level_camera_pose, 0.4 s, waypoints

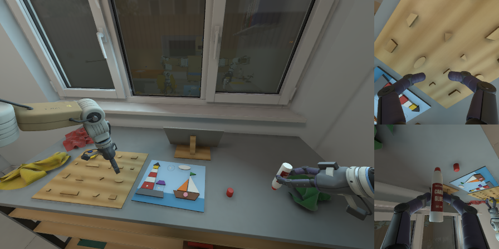R 312 352 257, -34 71 62, -88 0 -48, 19, tips 0 -18 146, 0 18 146. L -343 492 400, 2 100 0, -67 1 74, 41, tips 0 30 130, 0 -28 130. Base. Head 14 31. Camera 544, 0 52 85, 100 0 0
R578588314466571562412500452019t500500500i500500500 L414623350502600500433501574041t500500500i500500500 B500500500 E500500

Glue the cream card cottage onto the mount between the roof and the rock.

R578588314466571562412500452004t500521491i500469484 L404624353501600500426501567041
